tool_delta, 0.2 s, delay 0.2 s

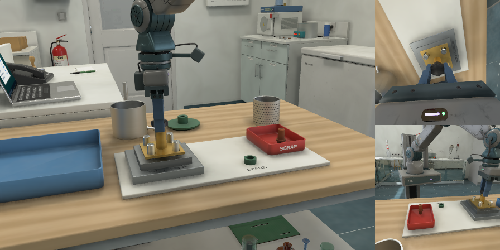R -68 225 702, 0 100 0, 6 0 -100, 30. Base. Camera 333, -1 31 95, 100 3 0

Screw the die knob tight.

R500500500500500500530 B500500500
